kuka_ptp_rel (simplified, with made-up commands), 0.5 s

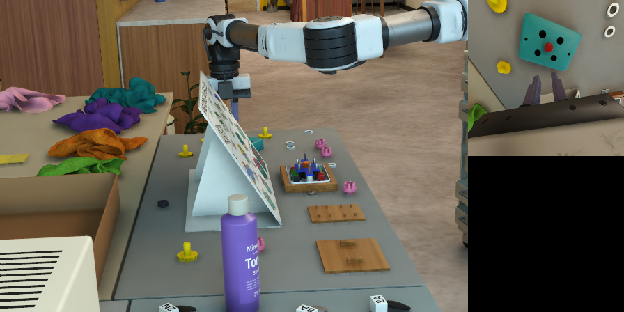R joints -12 84 90 89 95 90 27, 712 -299 68, -1 1 -100, -97 24 1, 22. Torso joints 578. Base. Camera 1100 1297 497, -23 -93 -29, -97 26 -4

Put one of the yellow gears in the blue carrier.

PTP_REL {A1 13.35, A2 -0.33, A3 -0.39, A4 -27.65, A5 -0.71, A6 -2.63, A7 14.21}
